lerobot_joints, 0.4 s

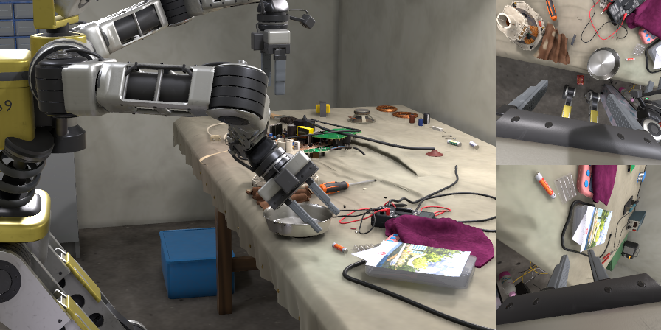R joints 92 34 -118 111 -141 90 14, 501 -212 822, 61 -44 -67, 71 -7 70, 35. L joints 110 27 -93 82 -73 98 -125, 484 119 1020, 0 0 -100, 0 -100 0, 110. Torso joints 333. Camera 60 -1602 1296, 20 95 -25, 98 -21 -1
{"right_j1.pos": 92.0, "right_j2.pos": 33.6, "right_j3.pos": -117.7, "right_j4.pos": 111.3, "right_j5.pos": -141.2, "right_j6.pos": 90.1, "right_j7.pos": 14.1, "right_grip.pos": 32, "left_j1.pos": 110.2, "left_j2.pos": 27.4, "left_j3.pos": -93.3, "left_j4.pos": 82.0, "left_j5.pos": -73.0, "left_j6.pos": 98.4, "left_j7.pos": -124.7, "left_grip.pos": 100, "t1.pos": 333.3}

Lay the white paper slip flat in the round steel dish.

{"right_j1.pos": 82.1, "right_j2.pos": 29.4, "right_j3.pos": -118.0, "right_j4.pos": 103.8, "right_j5.pos": -155.5, "right_j6.pos": 93.8, "right_j7.pos": 36.7, "right_grip.pos": 32, "left_j1.pos": 110.6, "left_j2.pos": 27.6, "left_j3.pos": -93.1, "left_j4.pos": 80.5, "left_j5.pos": -72.9, "left_j6.pos": 99.4, "left_j7.pos": -126.2, "left_grip.pos": 100, "t1.pos": 333.3}
